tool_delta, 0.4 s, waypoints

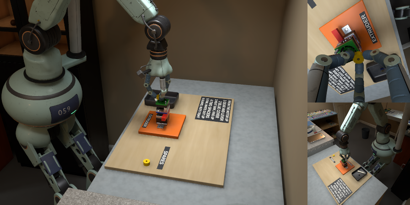R 4 584 1081, 0 100 -1, -27 1 96, 17, tips 0 -18 146, 15 8 146, -12 8 146. Base. Camera 717, -1 49 87, 100 3 0

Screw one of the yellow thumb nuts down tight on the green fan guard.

R501498499500500605484t500511495i486493492m513491492 B500500500
